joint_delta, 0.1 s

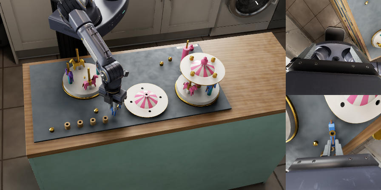R joints 52 45 21 60 -33 67 -114, 463 -596 71, 0 0 -100, 100 -6 0, 11. L joints -54 9 -7 84 -13 102 46, 304 54 423, 0 0 -100, 0 -100 0, 110. Torso joints 583. Base. Camera 919 -1418 1276, -24 60 -76, 90 42 6

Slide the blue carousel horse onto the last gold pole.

R499497500499501505500489 B500500500
